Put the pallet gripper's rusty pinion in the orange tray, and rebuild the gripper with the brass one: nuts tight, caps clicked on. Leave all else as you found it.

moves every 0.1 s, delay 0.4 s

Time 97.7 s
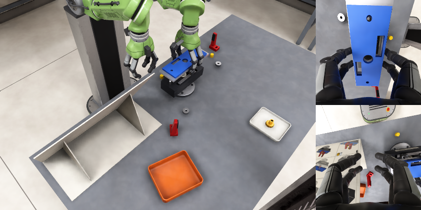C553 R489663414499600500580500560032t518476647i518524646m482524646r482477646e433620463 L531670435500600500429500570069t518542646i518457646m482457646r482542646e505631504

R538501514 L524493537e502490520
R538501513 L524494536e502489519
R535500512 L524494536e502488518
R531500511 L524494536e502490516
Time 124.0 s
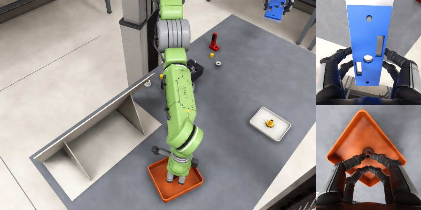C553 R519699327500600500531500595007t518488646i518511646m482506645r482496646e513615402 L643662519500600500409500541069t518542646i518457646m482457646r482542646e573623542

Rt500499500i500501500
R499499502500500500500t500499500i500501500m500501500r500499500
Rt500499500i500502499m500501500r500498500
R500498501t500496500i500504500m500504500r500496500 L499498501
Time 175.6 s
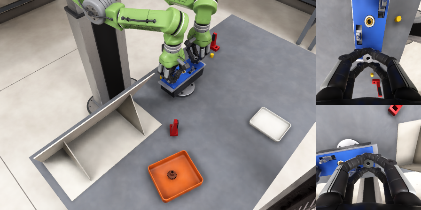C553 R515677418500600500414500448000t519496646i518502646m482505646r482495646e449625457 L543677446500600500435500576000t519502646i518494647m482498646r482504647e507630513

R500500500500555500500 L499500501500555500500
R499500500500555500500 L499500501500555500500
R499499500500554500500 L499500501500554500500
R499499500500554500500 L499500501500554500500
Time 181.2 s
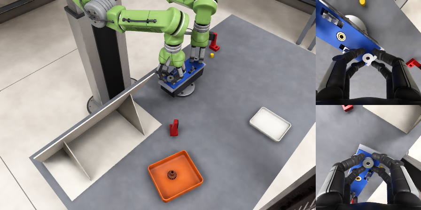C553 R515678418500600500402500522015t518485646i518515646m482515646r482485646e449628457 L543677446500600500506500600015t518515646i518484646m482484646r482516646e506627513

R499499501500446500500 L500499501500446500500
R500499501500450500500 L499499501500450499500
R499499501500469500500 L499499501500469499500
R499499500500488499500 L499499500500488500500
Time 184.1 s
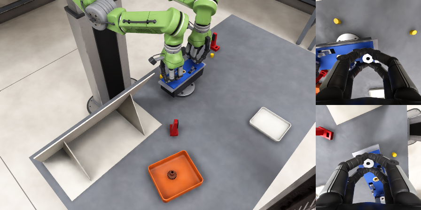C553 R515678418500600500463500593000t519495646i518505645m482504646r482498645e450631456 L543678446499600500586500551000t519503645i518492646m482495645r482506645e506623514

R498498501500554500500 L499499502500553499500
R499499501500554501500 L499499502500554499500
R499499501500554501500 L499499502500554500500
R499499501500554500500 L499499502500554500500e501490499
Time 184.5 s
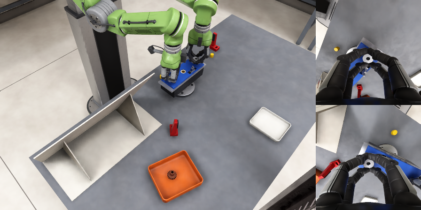C553 R515678418500600500541499591000t520496645i518504644m482505646r482499644e450633456 L543678446499600500596501474000t519503645i518493646m482495645r482506645e506621514

R499499501500554500500 L500499502500554500500
R499499501500553500500t499514493 L500499502500554500500
R499499501500554500500 L500499501500554500500
R499499501500554500500 L500499501500554500500
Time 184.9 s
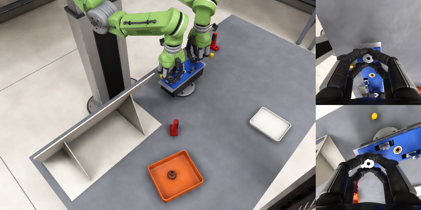C553 R515678418500600500594500535000t520496645i518504645m482505646r482499644e450635456 L543678446500600501549501413000t519503645i518493646m482496645r482506646e506618514

R499499501499554500500m500478488 L500499502500554500500
R499499501499554500500 L500499502500554500500
R499499500500550500500 L500499501500550500500
R499499500500531500500 L499499501500531500500
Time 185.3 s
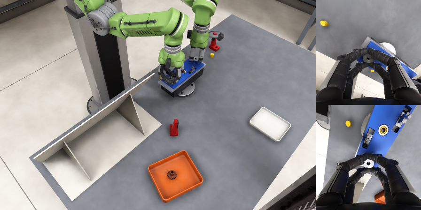C553 R515678418500600500590500457000t520496646i518504645m482505646r482499644e451636456 L543678446500600501472501404000t519503645i518493646m482496645r482506646e506614514

R499499501500512500500 L499499501500512500500
R499499501 Lt500489495i500518491m500516492r500482491
Rt499512494i500485492m500481490r500515492 Lt500492496i500515493m500512494r500486493
Ri500484492
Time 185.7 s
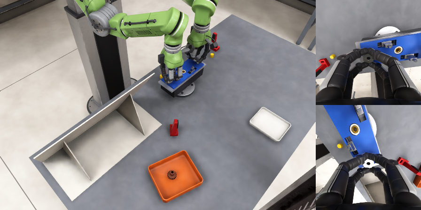C553 R515678418500600500535500406000t520496646i518504645m482505646r482499644e451637456 L543678446500600500413501451000t519503645i518493646m482496645r482506646e506612514

Lt499491496r500485493
hold
R499499501500499500500t499507496i500491495m500488493r500509495 L500499501499499500500t499496497i500510495m500507496r500491495
R499499501500498500500t499496499i500502499m500501498r500496499 L500499502499498500500t499505500i500500499m500497500r500501499
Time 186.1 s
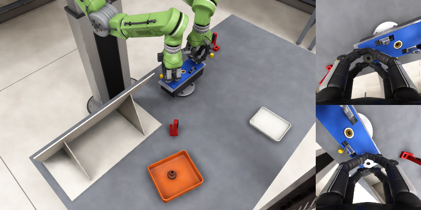C553 R515678418500600500525500403000t520496646i518504645m482504646r482498645e451637455 L543678446500600500408501461000t519504645i518493646m482495645r482506646e506611514

R499499501500497500500t499489501i500510502m500510501r500488502 L500499501500497500500t500510501i500493501m500491501r500508501
R499499501500494500500t499488501i500512502m500512501r500486502 L499499501500494500500t500510501i500492501m500490501r500508501
R499499501500476500500t499490501i500512502m500512501r500487502 L498499501500476500500t500509501i500493501m500491501r500508501e501499498
R499499501500457500500t500497500i500507501m500505500r500493501 L499500501500457500500t500504500r500504500
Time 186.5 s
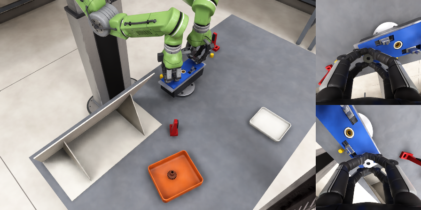C553 R515678418500600500526500403000t520496646i518504645m482504646r482498645e451637455 L543678446500600500408500460000t519505645i518493646m482495645r482507646e506612514

R499499500500448499500i500502500m500501500r500499500 L499499500500448500500t499500500i500499500m500499500r500501500
R499499500500446499500t500502500i500499500 L499500501500447500500t500499500
R499499501500446500500t500501500 L499499501500447500500m500501500
R499499501500446500500r500501500 L500499501500446500500
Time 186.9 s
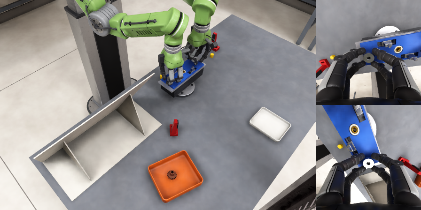C553 R515678418500600500549500413016t518483646i518516646m482516646r482484646e451637455 L543678446500600500421500438015t519516646i518485647m482485646r482515647e506612514

R500499501500447500500 L499499501500446500500
R499500501500447500500 L499500501500446500500
R499499501500446500500 L499500500500446500500
R499499500500446500500 L499499501500446500500
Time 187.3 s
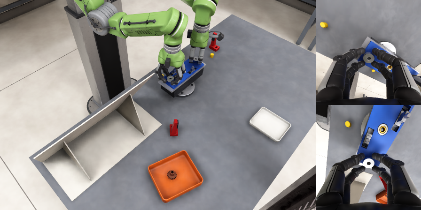C553 R515678418500600500597500474015t519485646i518516646m482516646r482484646e451636456 L543678446500600500488500401015t519516646i518485647m482485646r482516647e506615514

R499499500500446500500 L499499501500446500500
R499499501500446500500 L499499501500446500500
R499500501500446500500 L500500500500446500500
R500499501500446500500 L499500501500447500500
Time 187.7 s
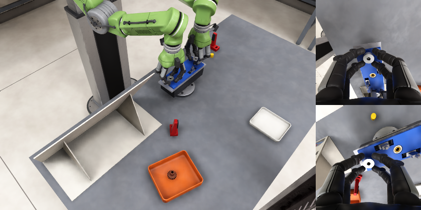C553 R515678418500600500586500550015t519485646i518516646m482516646r482484646e450635456 L543678446500600500563500422015t519516646i518485647m482485646r482516647e506618514

R499499501500446500500 L499499501500447500500e501503498
R499499501500446499500 L499499501500446500500
R499500501500447499500 L499500501500446500500
R499499500499447500500 L499499501500446500500
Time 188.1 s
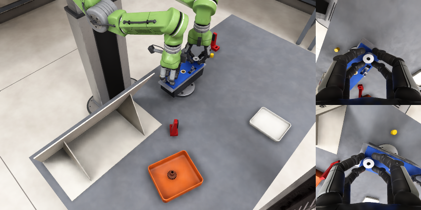C553 R515678418500600501524500597015t519485646i518516646m482516646r482484646e450633456 L543678446500600500600500491015t519516646i518485647m482485646r482516647e506622514

R499499501500446500500 L500499500500446500500
R499499501500446500500 L500499500500446500500
R500499500500446500500 L499500501500446500500
R500500501500446500500 L499499501500446500500
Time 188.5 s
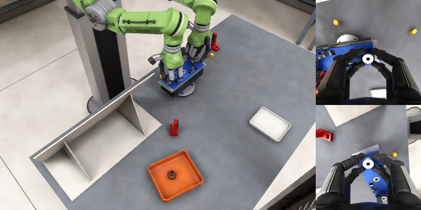C553 R515678418500600500448500585015t519485646i518516646m482516646r482484646e450631456 L543678447500600500576500565015t519516646i518485647m482485646r482516647e506624514

R499499501500446499500 L499499501500447500500
R499499501500447499500 L500499501499447500500
R499499501500446500500 L499500501500446500500
R499499501500446500500 L499499501500446500500
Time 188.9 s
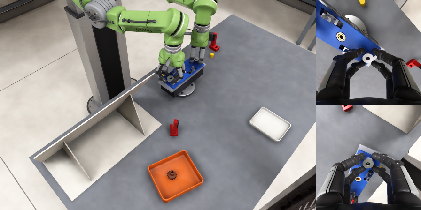C553 R515678418499600500402499522015t519485646i518516646m482516646r482484646e449629456 L543678446500600500506500600015t519516646i518485647m482485646r482516647e506627513

R499500500500446500500 L499499500500446500500
R499500500500450500500 L499500501500450500500
R499499501500469500500 L499499501500469500500
R499499501500489500500 L500499501500489499500
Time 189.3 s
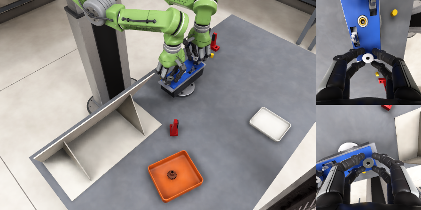C553 R515678418500600500416500445015t519485646i518516646m482516646r482484646e449626457 L543678446500600500433500575015t519516646i518485647m482485646r482516647e507630513

hold
L499499501500500500500
hold
hold
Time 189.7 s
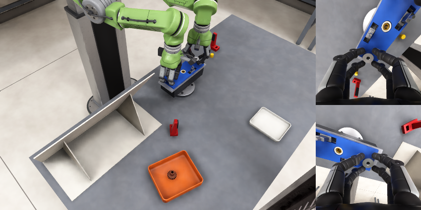C553 R515678418500600500459500409015t519485646i518516646m482516646r482484646e449624457 L543678446500600500403500526015t519516646i518485647m482485646r482516647e507632513

R499499501500501499500t500502500i500498500m500498500r500502500 L499500500500501500500t500498500i500503500m500502500r500497500
R499499501500502499500t500505500i500495500m500496500r500504500 L499500500500503500500t500496500i500505500m500504500r500495500
R499499501500503500500r500504500 L499499501499503500500t500496500i500505500r500495500
R500499501500506500500t500505500i500495500m500496500r500505500 L500499501499506500500t500496500i500505500m500504500r500495500
R500500501500524500500t500505500i500495500m500496500r500505500 L500499501500524500500t500496500i500505500m500504500r500495500
R499500501500543500500t500505500i500495500m500496500r500505500 L500499501500543500500t500496500i500506500m500504500r500495500
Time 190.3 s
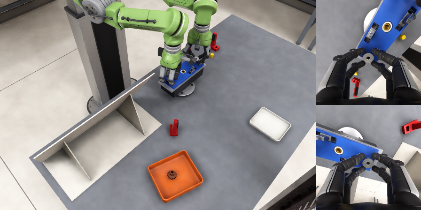C553 R515678418500600500459500409014t519485646i518515646m482516646r482485646e449624457 L543678446500600500403500526014t519515646i518485647m482485646r482515647e507632513

R499499501500552500500t500503500i500495500m500496500r500505500 L499500501500552500500t500495500i500501499m500504500r500495500e499491501
R499499501499553500500t500499500i500496500m500496500r500504500 L499500501500553500500t499495500m500505500r500500499
R499500501499554500500t500502499i500498499m500499500r500502499 L499500502500554500500t499497498i500508497m500504498r500494497
R499500500500554500500t500509496i500491495m500492496r500509495 L499500501500554500500t499492496i500518493m500512494r500485493
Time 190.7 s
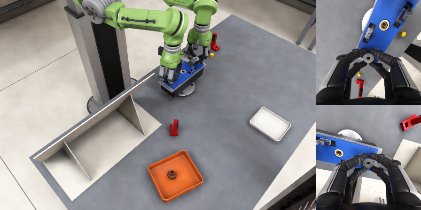C553 R515678418500600500444500417002t519491647i518509647m482511646r482490647e449624457 L543678446500600500409500542004t519510647i518491647m482490646r482509647e507632513

R499500500500554500500t500515493i500483491m500484492r500517491 L499500501500554500500t500487493i500525488m500519489r500477488
R499499500500554500500t500517491i500477487m500478488r500523487 L499499501500554500500t500486492i500525486m500521488r500477487
R499499501500554500500 L499499501500554500500i500521488r500478488
R499498500500554500500 L499499501500554499500i500521488r500478488
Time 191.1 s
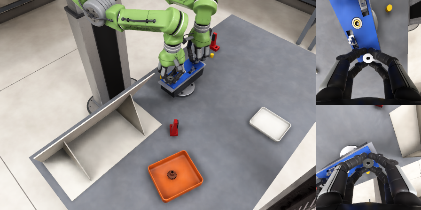C553 R515678418500600499402500480000t519491647i518507647m482508647r482493647e449627457 L543678446500600500465500594000t519506647i518491647m482494646r482508647e507628513

R499498500500554500500i500479488r500520489 L499499501500554500500t499488494
R499498500500554500500 L499499501500553500500
R499498500500554500500t499515492 L499499501500553500500m500519490e500490500
R499498501500554500500 L499499501500554500500
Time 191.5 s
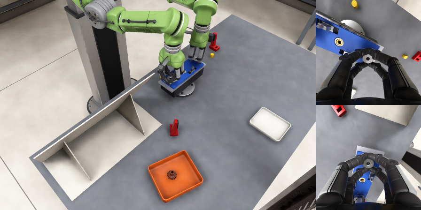C553 R515678418500600500417500556000t519494646i518505646m482506646r482496645e449630457 L543678446499600500543500590000t519503644i518497645m482494645r482505646e506626514

R499498500500553500500 L499499502500554500500
R499499500500554500500 L499499502500554500500i500522487m500519489
R499498500500554500500 L499499502500554500500
R498498501499554500500 L499499502500554500500r500480489
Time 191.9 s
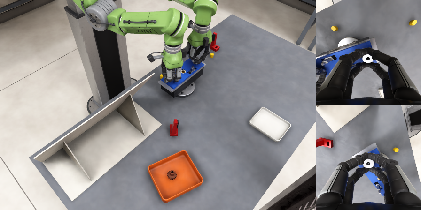C553 R515678418500600500482500598000t519494646i518505646m482507646r482496645e450632456 L543678446500600500594500533000t519502644i518496646m482496645r482502645e506623514

R499498501499554500500 L499499502499554500500
R499498501500554500500 L500499502499554500500
R499498500500554500500 L500499502500554499500
R499499500500554500500 L500499501500554499500e500490499
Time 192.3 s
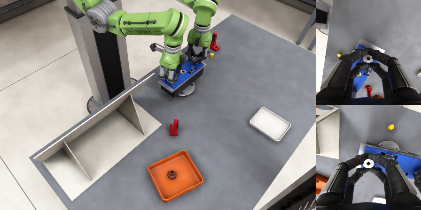C553 R515678418500600501558499582000t519494646i518505646m482507646r482496645e450634456 L543678446499600501589501455000t519502645i518497646m482497645r482503645e506620514

R499498501500554500500 L500499501500554500500
R499498501500554500500 L500499502500554500500
R499499500500554500500 L500499501500554500500
R499498500499554500500 L499499501500554500500
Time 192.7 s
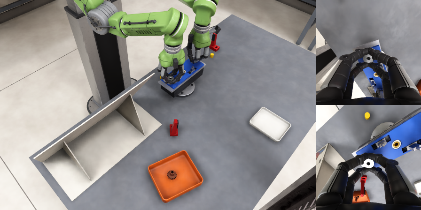C553 R515678418500600500599500516000t519494646i518505646m482507646r482496645e451635456 L543678446500600500530500405000t520503645i518497646m482497645r482503646e506618514

R498498501499554500500 L499499501500554500500
R499498501500550499500 L499499501500550500500
R499498500500532499500 L499499501500532500500
hold
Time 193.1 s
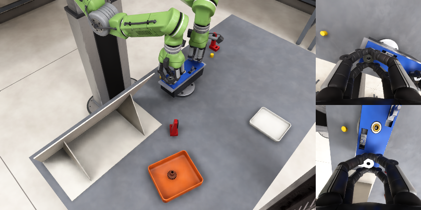C553 R515678418500600501580500440000t519494646i518505646m482507646r482496645e451637456 L543678446500600500453501412000t520503645i518497646m482497645r482503646e506614514

hold
hold
R499498501500499500500t499513493i500482490m500482490r500517490 L499499501500499500500t499490495i500519490m500516491r500482490
R499498501500498500500t499504497i500493496m500492496r500506496 L499499501500498500500t499498498i500507495m500505496r500494495
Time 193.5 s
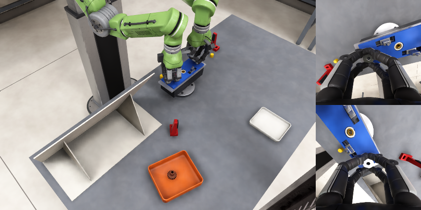C553 R515678418500600500526500403000t519494646i518505646m482507646r482496645e451638456 L543678446500600500409500459000t520503645i518497646m482497645r482503646e506612514

R499498500500497500500t499494500i500505500m500504500r500494500 L499499501500497500500t499508501i500492500m500493501r500508500
R498498501500493500500t500491501i500510501m500509501r500490501 L499499501500493500500t499512502i500487501m500488502r500513502
R498498501500476500500t500492501i500510501m500508501r500490501 L499498501500476500500t499513502i500485502m500487502r500514502
R499499501500458500500i500509501r500492501 L499499501500458500500t499507501i500488502m500490502r500512502
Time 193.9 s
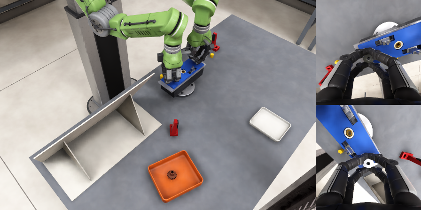C553 R515678418500600500525500403000t519494646i518505646m482507646r482496645e451638456 L543678446500600500408500460000t520503645i518497646m482497645r482502646e506612514

R499500501500448500500i500504501r500497501 L499500501500448500500t500501500i500496500m500497500r500504500e501504499
R499500501500446500500i500501500 L499500501500446500500t500499500i500501500m500501500r500499500
R499500501500446500500i500499500r500501500 L500499500500446499500
R499500501500446500500 L500499501500446499500
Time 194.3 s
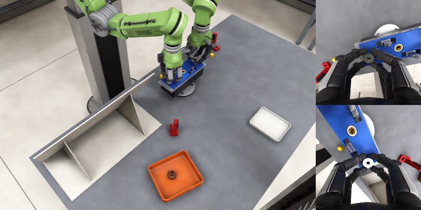C553 R515678418500600500541500409011t519486647i518513646m482513646r482487646e451637456 L543678446500600500416500446011t519514647i518487646m482487646r482513646e506612514

R500499500500446500500 L499499501500446500500
R499499501500447500500 L499499501500447500500
R499499501500446500500 L499499501500446500500
R499499501500446500500 L499500501500446500500
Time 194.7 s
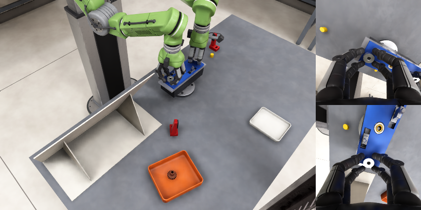C553 R515678418500600500593500464016t519484647i518516647m482515647r482484647e450636456 L543678446500600501479501402016t519516647i518484647m482484647r482516647e506615514

R499499501500446500500 L499500500500446500500
R500499501500446500500 L499499500500446500500
R499500501500446500500 L499499501500447500500
R499499500500446500500 L499500501500447500500
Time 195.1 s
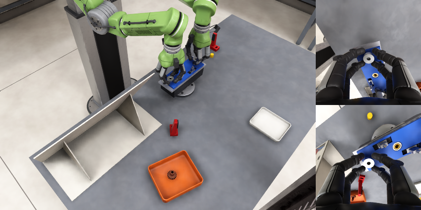C553 R515678418500600501591500542015t519484647i518515647m482515647r482485647e450635456 L543678446500600500555501417015t519516647i518485647m482485647r482515647e506618514

R499499500500447500500 L499500501500446500500e501503499
R499499501500447499500 L500499501500446500500
R499499501500446499500 L500499501500446500500
R499500501499446500500 L499499501500446500500
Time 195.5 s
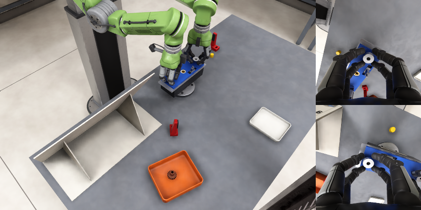C553 R515678418500600501533500594015t519484647i518515647m482515647r482485647e450633456 L543678446499600500598501481015t519516647i518485647m482485647r482515647e506622514

R500499501499446500500 L499499501500446500500
R499499501500446500500 L499499501500446500500
R499499500500446500500 L499500501500446500500
R499500501500447500500 L499499500500447500500
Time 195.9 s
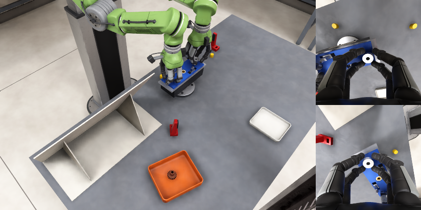C553 R515678418500600500456500590015t519484647i518515647m482515647r482485647e450631456 L543678446500600500582500557015t519516647i518485647m482485647r482515647e506624514

R499500501500446500500 L500499500500447500500
R499499501500446500500 L499499500500446500500
R499499501500446500500 L499500501500446500500
R500499501500446500500 L499499501500446500500
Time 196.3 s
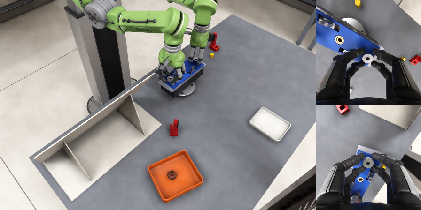C553 R515678418500600500405500531015t519484647i518515647m482515647r482485647e449629457 L543678447500600500516500599015t519516647i518485647m482485647r482515647e506627514

R499499500500446500500 L500499501500446500500
R499499501500450500500 L500499501500450500500
R499499501500469499500 L499500501500469499500
R499500501500489500500 L499500501500488499500
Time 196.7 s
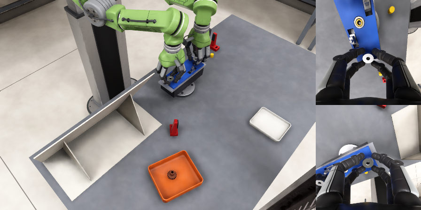C553 R515678418500600500411500454015t519484647i518515647m482515647r482485647e449626457 L543678446500600500441500581015t519516647i518485647m482485647r482515647e507630513

R499499500500498500500 L499499501
hold
hold
R499500501500502500500t500503500i500497500m500497500r500503500 L500499501500502500500t500497500i500503500m500503500r500497500
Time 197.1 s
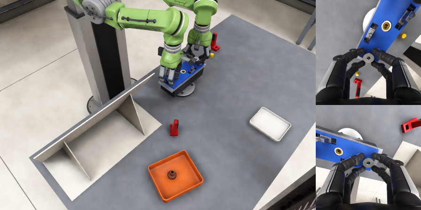C553 R515678418500600500458500409015t519484647i518515647m482515647r482485647e448624457 L543678446500600500404500527015t519516647i518485647m482485647r482515647e507632513

R499499501500503500500t500506500i500495500m500495500r500505500 L499499501500503501500t500495500i500505500m500505500r500495500
R500499501500503500500i500495500m500495500r500505500 L499500501500503501500t500495500i500505500m500505500r500495500
R500499501500506500500t500506500i500495500m500495500r500505500 L499500500500506500500t500495500i500505500m500505500r500495500
R499500501500524500500t500506500i500495500m500495500r500505500 L500499501500524500500t500495500i500505500m500505500r500495500
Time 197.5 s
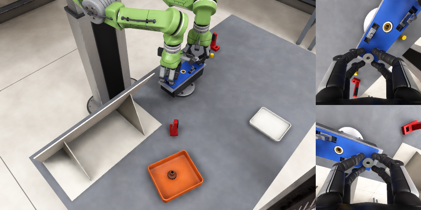C553 R515678418500600500460500408015t519484647i518515647m482515647r482485647e448624457 L543678446500600500403500525015t519516647i518485647m482485647r482515647e507632513

R499499500500543500500t500505500i500494500m500495500r500505500 L499499501500543500500t500495500i500506500m500505500r500495500
R499499500500552500500t500502499i500498499m500498499r500502499 L499499501500552500500t500499499i500502499m500501499r500498499
R499500501500553500500t500508496i500490495m500491495r500510495 L499500501500553500500t500494497i500510495m500509496r500491496
R499500501499554500500t500513492i500483490m500483490r500518490 L499499501500554500500t500489494i500518490m500517491r500483491
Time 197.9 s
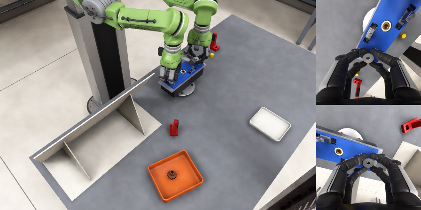C553 R515678418500600500455500411004t519491647i518510647m482510647r482490647e449624457 L543678446500600500405500531005t519510647i518489647m482490647r482510647e507632513

R499499501499554500500t499516491i500479488m500478488r500522488 L499499501500554500500t499485492i500523487m500522487r500478487e500491501
R499499501500554500500i500480489r500520489 L499499501500554500500t499487493i500522488m500521488r500479488
R499498500500554500500 L499498501500554500500i500522488r500479488
R499498500500554500500 L499498501500554500500
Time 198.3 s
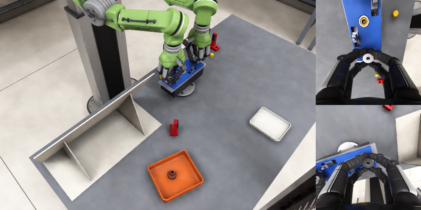C553 R515678418500600500408500460000t519493647i518507646m482507646r482493646e449627457 L543678446500600500447500585000t519506646i518492647m482493646r482507646e507630513

R499499500500554500500 L499498501500554500500
R499498500500554500500 L499498501500554500500
R499498500499554500500 L499498501500554500500
R499499501499554500500 L499498501500554500500
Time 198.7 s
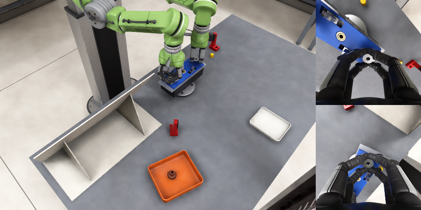C553 R515678418500600500408500538000t519494646i518505645m482506645r482495645e449629457 L543678446500600500524500597000t519504645i518493646m482495645r482506646e506627513

R499499501500554500500 L499498502500554500500
R498498500500554500500 L499498502500554500500e500489500
R498498500500554500500 L499498501500554500500
R499499501500554500500 L499498502500554500500
